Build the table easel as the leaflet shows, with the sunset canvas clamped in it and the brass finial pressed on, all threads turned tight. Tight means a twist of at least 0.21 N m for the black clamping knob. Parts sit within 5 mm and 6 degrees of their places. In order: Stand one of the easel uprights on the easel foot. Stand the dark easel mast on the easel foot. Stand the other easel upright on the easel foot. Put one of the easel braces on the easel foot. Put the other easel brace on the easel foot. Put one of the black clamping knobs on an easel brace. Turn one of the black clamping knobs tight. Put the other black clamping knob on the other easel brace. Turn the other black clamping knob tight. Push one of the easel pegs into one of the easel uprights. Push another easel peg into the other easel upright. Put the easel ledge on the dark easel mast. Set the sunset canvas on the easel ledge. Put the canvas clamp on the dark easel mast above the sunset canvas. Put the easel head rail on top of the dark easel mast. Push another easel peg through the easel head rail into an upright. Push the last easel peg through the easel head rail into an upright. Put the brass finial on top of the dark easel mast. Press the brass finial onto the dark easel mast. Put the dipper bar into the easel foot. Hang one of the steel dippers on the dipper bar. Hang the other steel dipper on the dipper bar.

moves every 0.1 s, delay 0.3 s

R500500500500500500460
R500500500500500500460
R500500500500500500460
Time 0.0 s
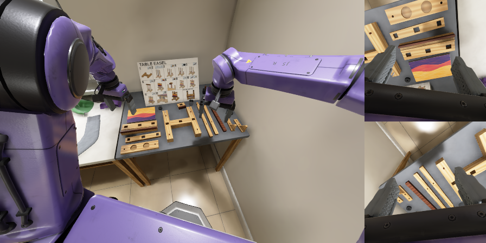C550 R532598334500600500403500523094e584528269 L433600347500600500403500523094e464512276

R500500500500500500474
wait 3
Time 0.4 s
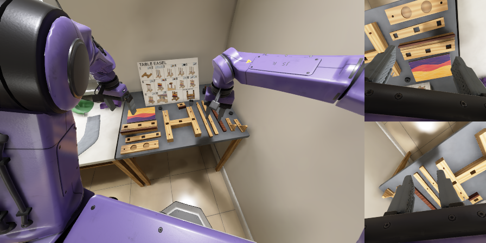C550 R532598334500600500403500523028e584528269 L433600347500600500403500523094e464512276

hold
R500499500 L500499500
R500496500e500496500 L500496500e500496500
R500490500e500490500 L500490500e500490500
R500482499e500482500 L500483500e500482500
R500476499e500477499 L500476499e500477499
R500470499e500474499 L500470499e500475498
R500471500e500474499 L500470499e500475498
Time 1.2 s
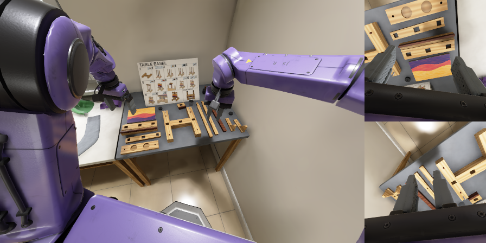C550 R532597334500600500403500523028e584527269 L433600347500600500403500523094e464511276

R500473500e500475500 L500473500e500475499
R500476500e500476500 L500476500e500476500
R500476500e500476500 L500477500e500476500
R500476500e500476500 L500476500e500476500
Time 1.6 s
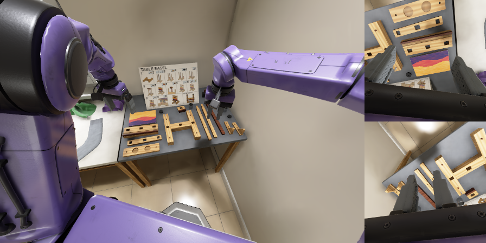C550 R532596334500600500403500523028e584526269 L433598347500600500403500523094e464511275

R500476500e500476500 L500476500e500476500
R500477500e500476500 L500476500e500476500
R500476500e500476500 L500476500e500476500
R500476500e500476500 L500476500e500476500
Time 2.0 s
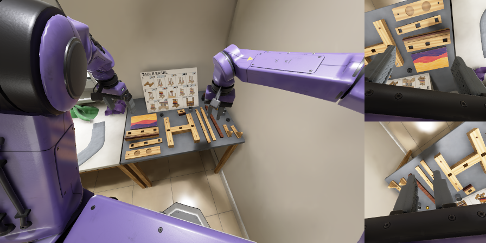C550 R532596334500600500403500523028e584526269 L433598347500600500403500523094e464511275

R500476500e500476500 L500476500e500476500
R500477500e500476500 L500477500e500476500
R500479500e501477501 L500479500e500476501
R500483500e501479502 L500484500e500478503
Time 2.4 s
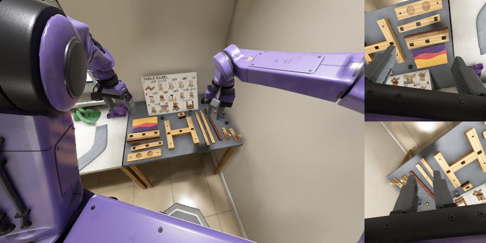C550 R532596334500600500403500523028e584526269 L433598347500600500403500523094e464511275

R500490500e501486501 L500490500e501485502
hold
hold
hold
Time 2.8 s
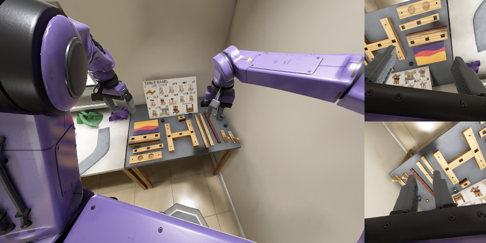C550 R532597334500600500403500523028e584527269 L433600347500600500403500523094e464512276

hold
hold
hold
B502500505
B507500516
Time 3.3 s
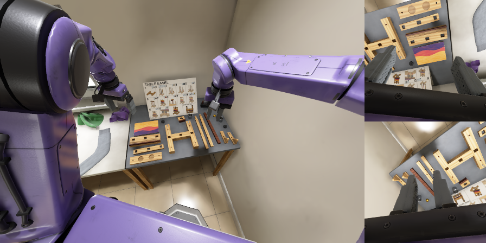C550 R532598334500600500403500523028e584528269 L433600347500600500403500523094e464512276

B514500532
L498501502 B520501548
R498501504 B525501561
R497501503 L497502502 B529502568
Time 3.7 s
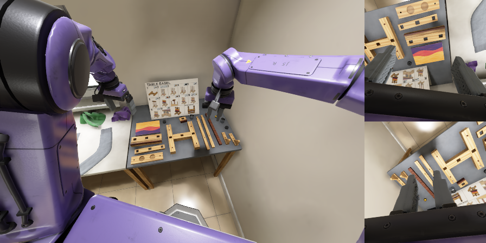C550 R532597334500600500403500523028e583528271 L433600347500600500403500523094e463512277

L498501500 B531502571
B531502571
B528502567
B525502560
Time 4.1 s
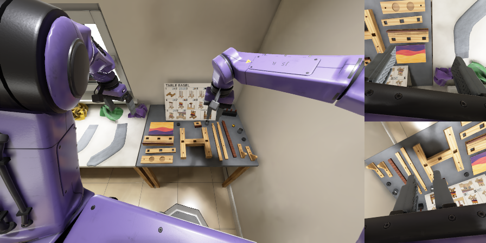C550 R532598334500600500403500523028e584528269 L433600347500600500403500523094e464512276

B520501548
B515501532
L502499498 B508500517
R502499497 L503498498
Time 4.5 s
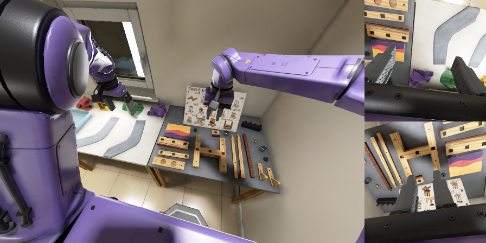C550 R532598334500600500403500523028e584528269 L433600346500600500403500523094e464512275

R503499497 L503498498
hold
hold
hold
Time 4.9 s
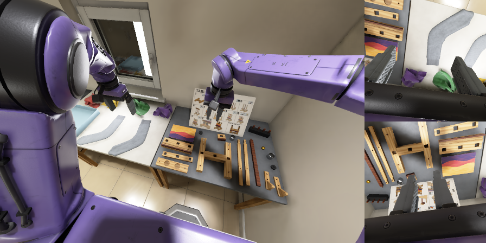C550 R532598334500600500403500523028e584528269 L433600347500600500403500523094e464512276

hold
hold
hold
hold
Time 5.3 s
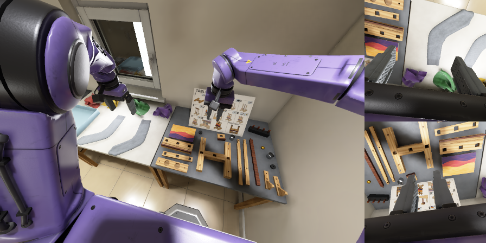C550 R532598334500600500403500523028e584528269 L433600347500600500403500523094e464512276

hold
hold
R511510498
R524521495
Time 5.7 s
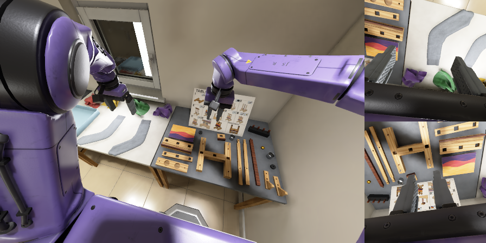C550 R532598334500600500403500523028e584528270 L433600347500600500403500523094e464512276

R539533491
R549541490
R553547489
R553551489
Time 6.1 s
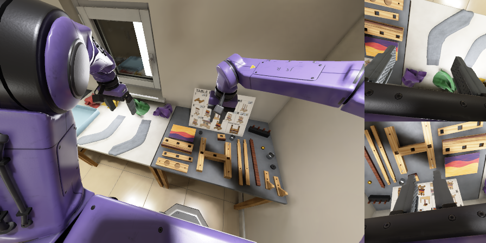C550 R542606332500600500403500523028e590530268 L433600347500600500403500523094e464512276

R549553489e529519491
R546556490e525521494
R543558491e521522497
R542561491
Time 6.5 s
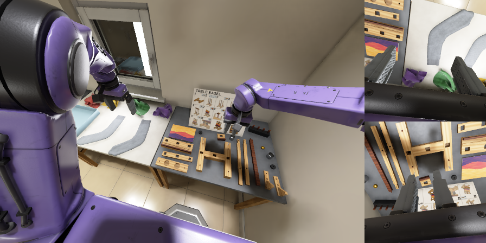C550 R559623328500600500403500523028e603537264 L433600347500600500403500523094e464512276

R540562491
R538563491500501500500
R537563492
R536562492
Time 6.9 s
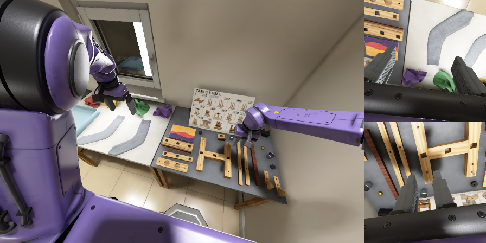C550 R576648325500600500403500523028e611547263 L433600347500600500403500523094e464512276

R532557493
R525550495
R516540497
R507530499
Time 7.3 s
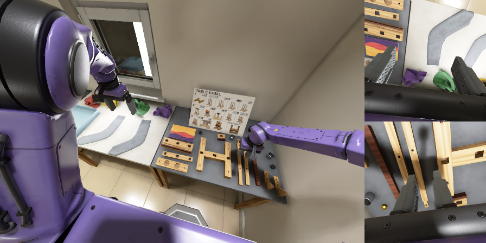C550 R588669322499600499403500524028e615559265 L433600347500600500403500523094e464512276

R502517500
R500507500
hold
hold
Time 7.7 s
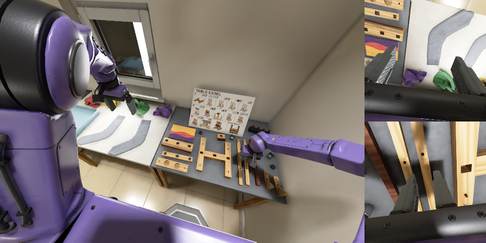C550 R592681321500600499403500524028e615567267 L433600347500600500403500523094e464512276

R500510500
R500522500
R500532499
R500534500
R500530499
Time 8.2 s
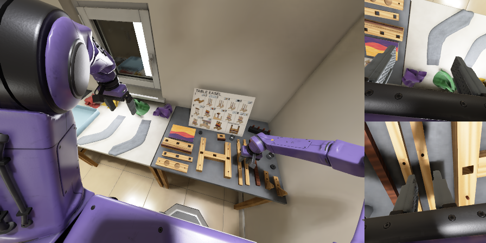C550 R592685321500600500403500524028e615569268 L433600347500600500403500523094e464512276

R499523500
R499512499
R500505500
hold
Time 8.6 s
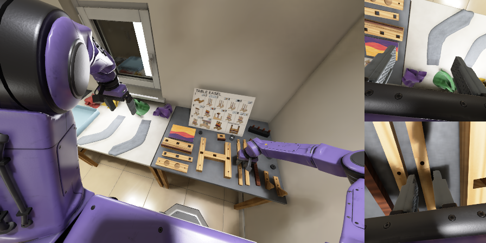C550 R592696321500600499403500524028e612577271 L433600347500600500403500523094e464512276

hold
R500499500
R500499500500500499472
hold
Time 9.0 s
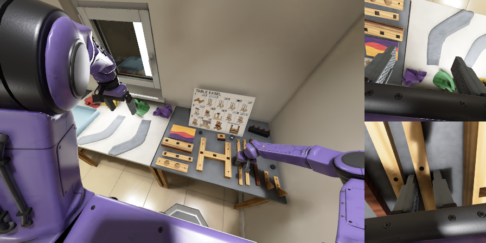C550 R592698321500600500403500524028e612578271 L433600347500600500403500523094e464512276

hold
hold
R500498500
R500486500
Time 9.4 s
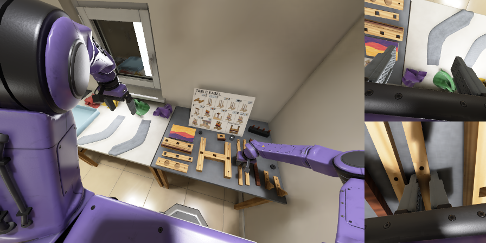C550 R592698321501600500403501524019e612578271 L433600347500600500403500523094e464512276

R500473500501499499500
R500460501505496494500e501461496
R498454502509493487500e494452499
R494455505515491483500
R489460508520491481500
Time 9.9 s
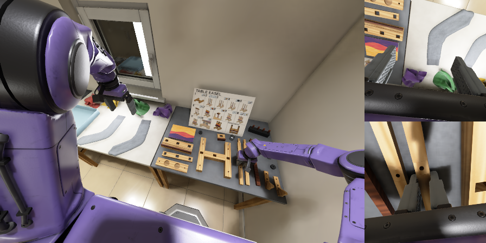C550 R592691321501600501403501523019e613571270 L433600347500600500403500523094e464512276

R484463508524494482500e483468505
R481463508527497484500
R482462507531501486500
R485463506535504488500
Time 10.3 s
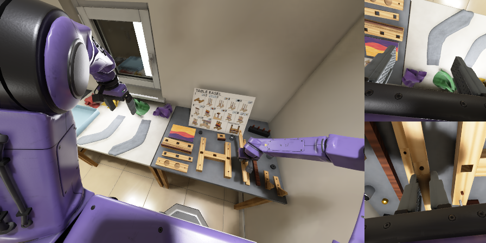C550 R590675323521595522403518515019e608554271 L433600347500600500403500523094e464512276

R486468504537503490500
R485473504538501492500e471509524
R484476507539497496500
R483476511540494500500
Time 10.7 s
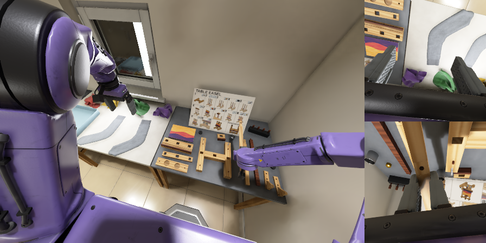C550 R584662325538574556407527526019e601550274 L433600347500600500403500523094e464512276

R484476513540490502500
R486477511539488503500
R489490506532489503500
R491506501523491502500
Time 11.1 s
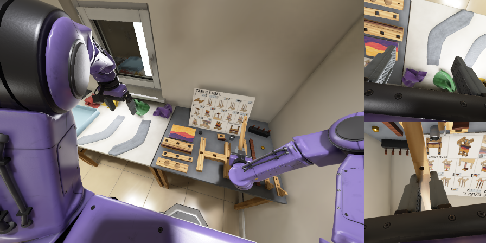C550 R578652328537537586407516533019e588556284 L433600347500600500403500523094e464512276

R494519499513495501500e473539511
R497522498e488532505
R500516499
R501507499500500500500
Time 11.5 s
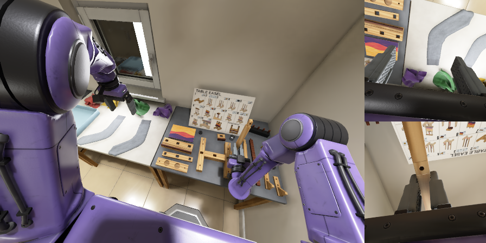C550 R574651330523501597403501523019e572568291 L433600347500600500403500523094e464512276

hold
hold
hold
R500500500
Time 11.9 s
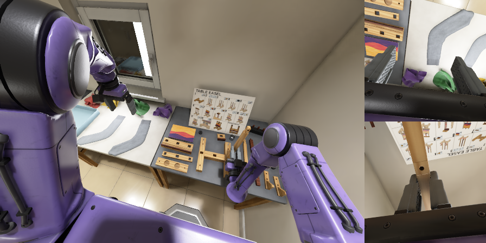C550 R573655330523500597403500523019e571573291 L433600347500600500403500523094e464512276

hold
hold
R500501500
R500502499
R500503499
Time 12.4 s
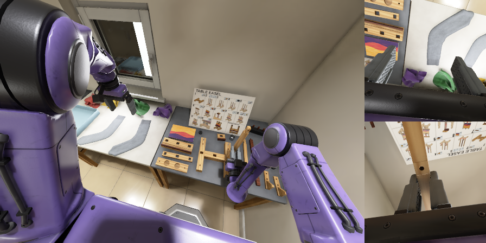C550 R574655330523500597403500523019e571573291 L433600347500600500403500523094e464512276

R500504499
R500505500
R500505500
R500506500
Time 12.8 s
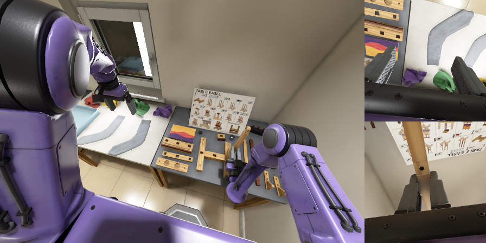C550 R574656330523500597403500523019e571574291 L433600347500600500403500523094e464512276

R500506500
R500507499
R500507499
R500506500
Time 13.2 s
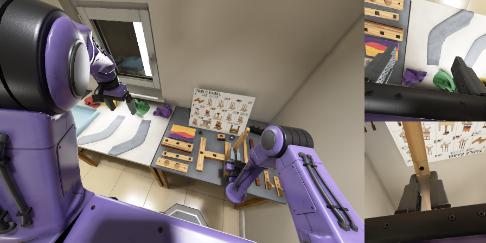C550 R574659330523500597403500523019e571577291 L433600347500600500403500523094e464512276

R500506500
R500506500
R500507499
R500506500
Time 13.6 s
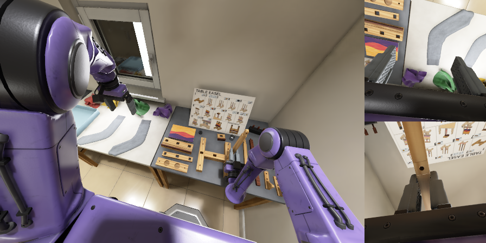C550 R574661330523500597403500523019e571579291 L433600347500600500403500523094e464512276

R500507500
R500506500
R500506500
R500506500
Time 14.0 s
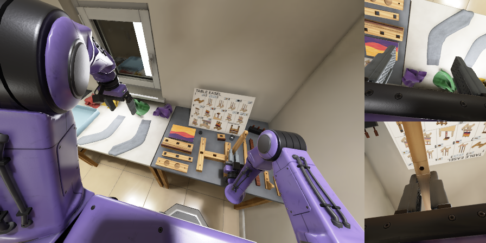C550 R574664330523500597403500523019e570581291 L433600347500600500403500523094e464512276

R500505499
hold
R500500500
hold
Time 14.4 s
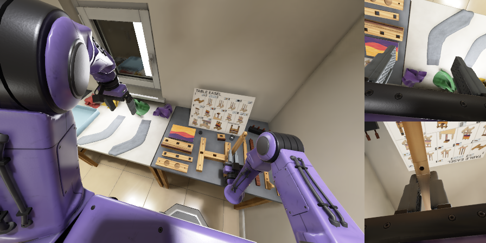C550 R574666330523500597403500523019e570584291 L433600347500600500403500523094e464512276

hold
hold
hold
hold
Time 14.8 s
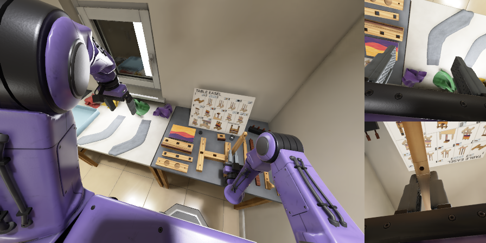C550 R574666330523500597403500523019e570583291 L433600347500600500403500523094e464512276

R500500500500500500515
hold
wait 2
R499500496
R495500484500500501500
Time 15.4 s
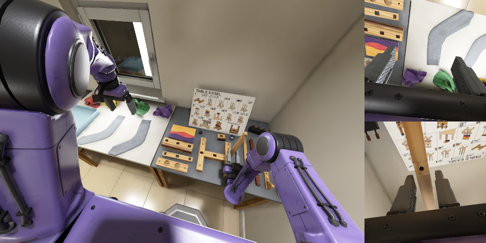C550 R574666330523500597403500523034e570584291 L433600347500600500403500523094e464512276

R490502473499503504500
R481506475496513513500
R473509488494524523500
R471504505494530530500
R473496516495532532500e541502492
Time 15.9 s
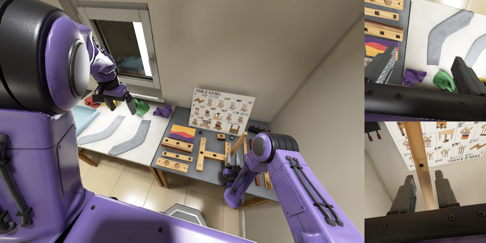C550 R571666323525502597403497525034e567585291 L433600347500600500403500523094e464512276

R480488520496534531500
R487484519497536529500
R492482513496537526500
R495483509494538524500
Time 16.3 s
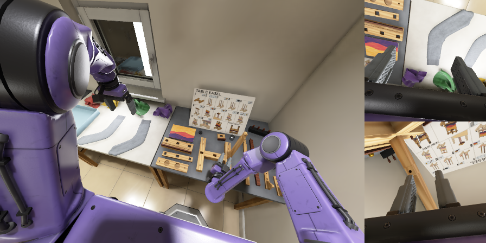C550 R560666326558527577432465564034e580585289 L433600347500600500403500523094e464512276

R498482509493539523500
R503481513493539523500
R511478522494538523500e511505495
R522477531494538523500
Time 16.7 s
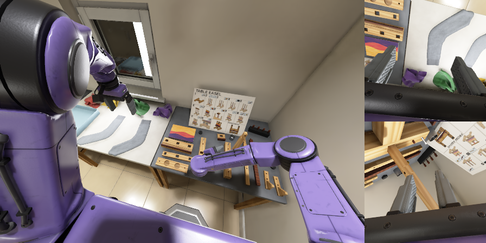C550 R558660330574550545477456587034e585586287 L433600347500600500403500523094e464512276

R537479535495536522500
R550483534496534521500
R560492525497531518500
R566500514497530516500
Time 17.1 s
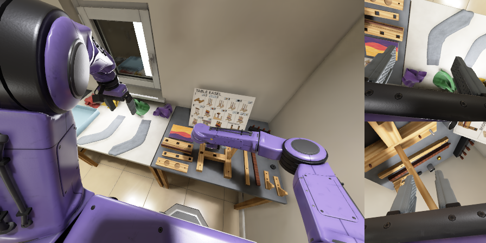C550 R563652338568573503534465587034e589587286 L433600347500600500403500523094e464512276

R567511500496530514500
R566520489495530514500
R559530477494532513500
R553536469494534511500
